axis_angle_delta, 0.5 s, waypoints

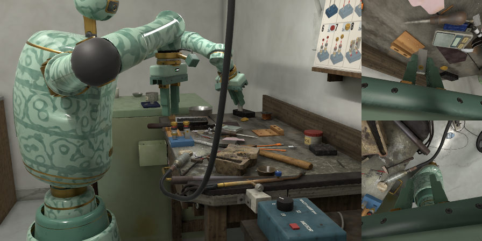R 386 -259 197, 0 -1 -100, -51 -86 0, 32. L 631 172 142, 37 35 -86, -68 73 1, 17. Base. Camera 431 -1193 376, -2 98 -22, 100 1 -2

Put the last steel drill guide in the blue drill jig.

right position: 0.0 0.0 0.0
left position: -14.7 -7.4 0.0; rotation: -0.01 0.00 1.00 34.3; gripper: 0.8
base: 0.0 0.0 0.0
